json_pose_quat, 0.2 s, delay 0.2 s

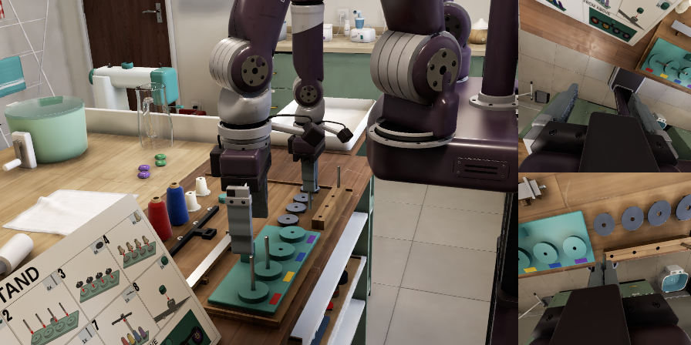R 313 -100 122, -1 0 -100, 0 -100 0, 7. L 244 412 283, 0 -1 -100, 18 -98 1, 94. Base. Camera -40 1059 650, 35 -86 -38, -93 -36 -4
{"right": {"position": [0.313, -0.100, 0.122], "rotation": [0.002, 1.000, 0.002, -0.005], "gripper": 0.007}, "left": {"position": [0.244, 0.412, 0.283], "rotation": [0.003, 0.996, 0.090, 0.000], "gripper": 0.094}, "base": [0.000, 0.000, 0.000]}

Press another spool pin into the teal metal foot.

{"right": {"position": [0.324, -0.021, 0.123], "rotation": [0.002, 1.000, 0.003, -0.005], "gripper": 0.000}, "left": {"rotation": [0.004, 0.996, 0.090, 0.000]}}
